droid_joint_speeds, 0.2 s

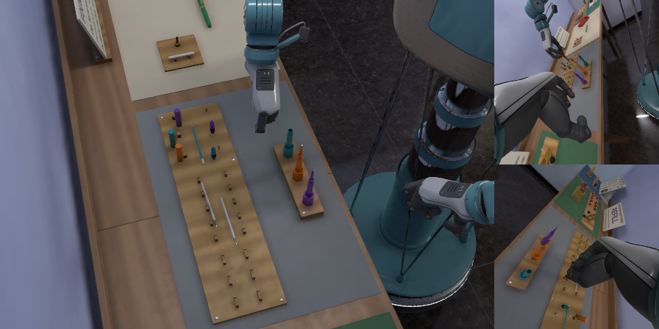R joints 23 58 -45 108 53 -53 -3, 402 -279 173, -4 -13 -99, 75 65 -12, 0, tips 17 40 123, 21 44 123, 4 57 126. L joints 79 37 -108 91 -69 37 127, 421 99 206, 0 0 -100, 0 100 0, 29, tips 16 -17 107, 16 -77 108, 6 -44 75. Torso joints 495. Base. Camera 1018 160 1097, -45 -35 -82, -62 79 0

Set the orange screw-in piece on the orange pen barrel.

[0.64, -0.40, -0.34, -0.22, 0.80, -0.54, -1.45, 1.00, 0.000, 0.000, 0.000, 0.000, 0.000, 0.000, 0.000, 0.000, 0.000, 0.01, 0.00, -0.01, 0.01, -0.01, -0.01, 0.01, 0.70, 0.000, 0.000, 0.000, 0.000, 0.000, 0.000, 0.000, 0.000, 0.000, 0.000, 0.000, 0.000, 0.00]
